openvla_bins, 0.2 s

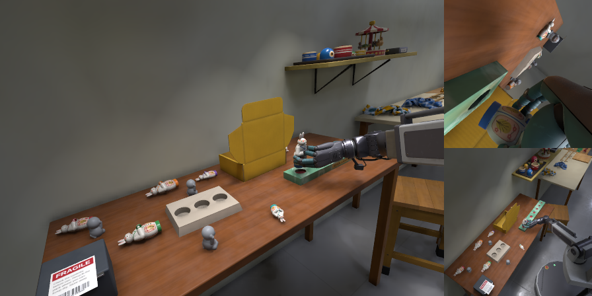R 290 29 813, -59 -11 80, -75 44 -49, 48, tips 17 13 123, 24 78 123, 6 75 123, -8 29 64, -17 31 56. Base. Camera 415, -10 -94 -33

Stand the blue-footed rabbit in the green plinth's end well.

131 130 129 107 136 142 92 128 128 128 128 128 128 128 128 128 128 128 128 128 128 128 128 128 128
